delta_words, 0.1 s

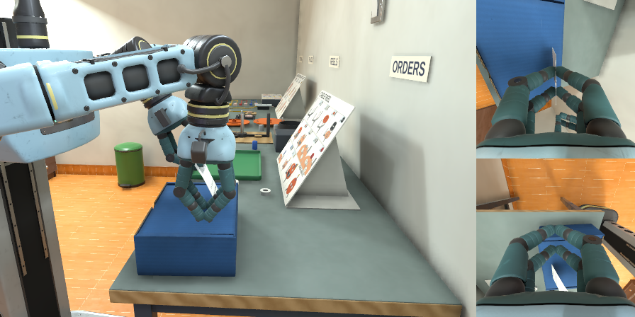R -50 227 478, -5 100 0, -100 -5 4, 0, tips 19 -7 130, 19 6 130, -19 7 130, -19 -6 130. L -81 201 644, 50 86 -1, 86 -50 -2, 0, tips 19 6 130, 19 -6 129, -19 -5 130, -19 7 130. Base. Camera 379, 0 29 96, 100 -1 0

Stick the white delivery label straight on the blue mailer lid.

R away 1t500503499i500496499m500497499r500503498 L left 18 down 19t500488495i500512494m500514493r500483490 B500500500
